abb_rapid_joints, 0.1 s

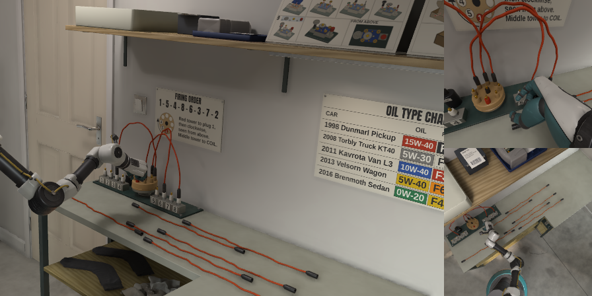R joints 21 40 96 24 -61 68, 591 -464 937, 50 33 -80, 62 -78 6, 14, tips 15 26 124, 15 67 125, 7 43 74, -10 40 66, -21 39 59. Torso joints 316. Base. Camera -1100 -1555 1595, 89 37 -25, 40 -91 6
MoveAbsJ [20.9,39.7,95.6,24.1,-61.1,67.9], vmax, fine, tool0;
g_MoveTo 13.9;
Set_thumb [14.6,26.2,124.1];
Set_index [15.1,67.2,125.1];
Set_middle [6.7,43.0,73.8];
Set_ring [-9.8,40.3,65.9];
Set_little [-21.5,38.8,59.4];
Set_torso [315.6];
Set_base [0.0,0.0,0.0];

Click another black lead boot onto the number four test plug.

MoveAbsJ [17.2,46.3,92.5,40.0,-53.1,56.9], vmax, fine, tool0;
Set_thumb [14.8,26.2,124.0];
Set_index [15.0,67.1,125.0];
Set_middle [6.6,43.1,73.4];
Set_ring [-9.8,40.2,66.0];
Set_little [-21.2,38.9,59.5];
